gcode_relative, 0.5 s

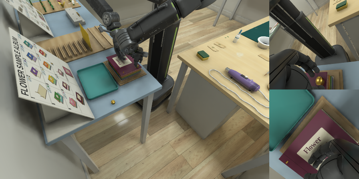R 448 167 886, 22 95 -22, -5 -21 -98, 18, tips 13 24 105, 20 55 105, 6 55 105, -8 34 56, -18 33 50. L 431 257 887, 1 0 -100, 91 42 1, 25, tips 13 -21 104, 20 -58 105, 5 -59 105, -9 -34 56, -18 -33 50. Base. Camera 836 664 1368, -44 -46 -77, -73 68 1

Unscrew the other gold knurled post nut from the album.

T1 G91 G1 X0.0 Y0.0 Z0.0 A0.0 B0.0 C0.0 S22.4
T2 G91 G1 X-0.6 Y-3.0 Z-0.5 A-0.1 B0.2 C-0.4 S24.8
